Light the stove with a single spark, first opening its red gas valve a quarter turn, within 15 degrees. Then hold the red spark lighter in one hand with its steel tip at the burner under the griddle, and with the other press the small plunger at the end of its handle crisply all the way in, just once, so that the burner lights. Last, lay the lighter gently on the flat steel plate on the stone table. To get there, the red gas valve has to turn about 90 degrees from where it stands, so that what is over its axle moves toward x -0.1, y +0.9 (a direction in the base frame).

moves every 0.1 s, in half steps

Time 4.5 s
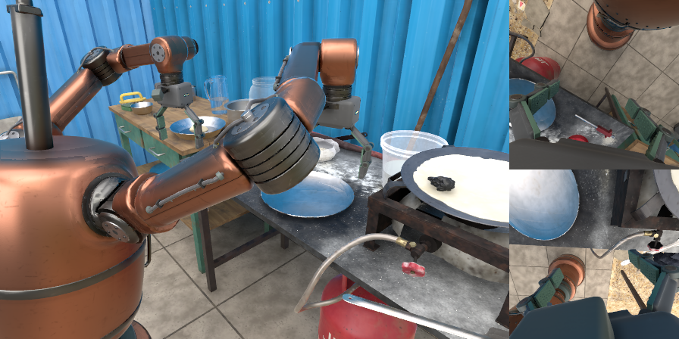C526 R542589432500600500584500446138e502539353 L439588483500600500416500554138e369536534

hold
R497498499 L499498498
hold
Re496506502 Le503506501
Re495510504 Le503512501
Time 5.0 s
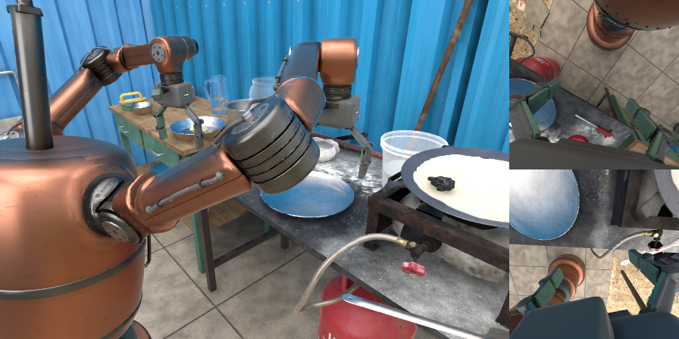C526 R542589432500600500584500446138e502539353 L439587483500600500416500554138e369536533

R500498500e494516507 L498498501e505516502
R500496500e493520508 Le505520502
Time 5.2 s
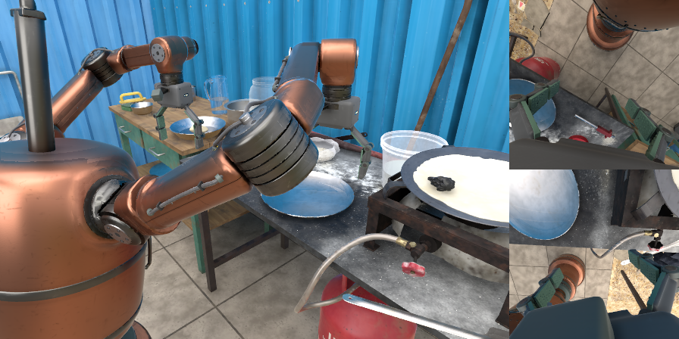C526 R542589431500600500584500446138e502541353 L439588483500600500416500554138e370538534

Re494524510 Le508522503
Re493528512 Le510526502
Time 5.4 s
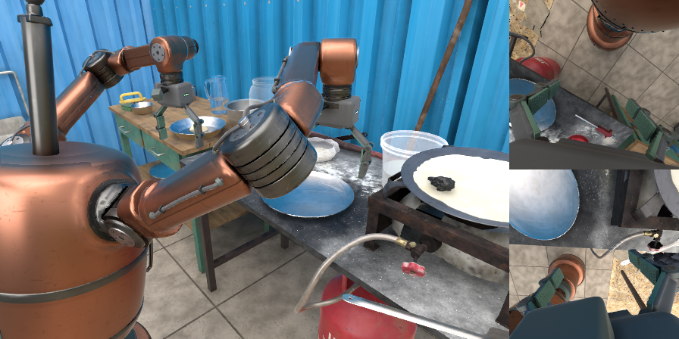C526 R542588431500600500584500446138e501542354 L439587483500600500416500554138e370539534

Re491530513 Le512530503
Re492534515 L499498498e514532502
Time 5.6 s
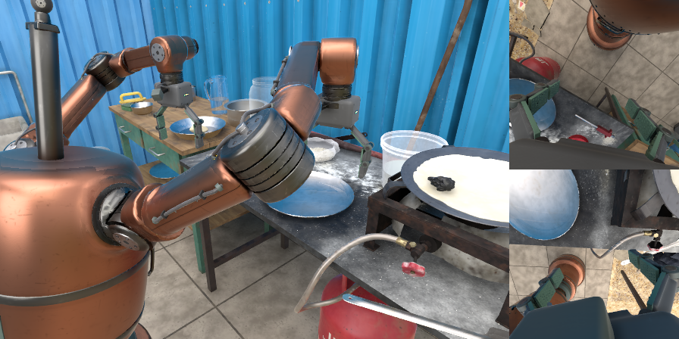C526 R542588431500600500584500446138e501544355 L439587483500600500416500554138e371541534

Re492536517 Le514534502
Re492538519 Le514534502
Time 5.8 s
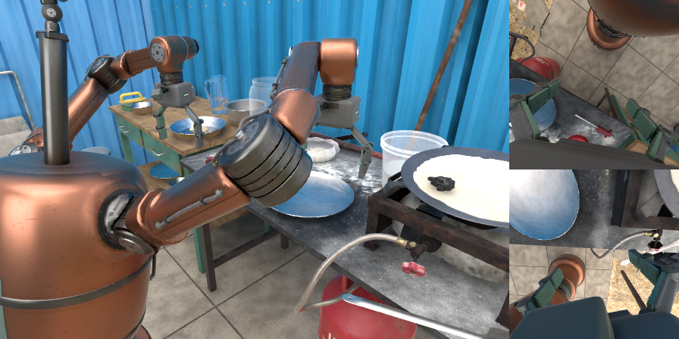C526 R542588431500600500584500446138e500547356 L439587483500600500416500554138e372544534

Re492540521 Le517536503
Re492540521 Le517538503
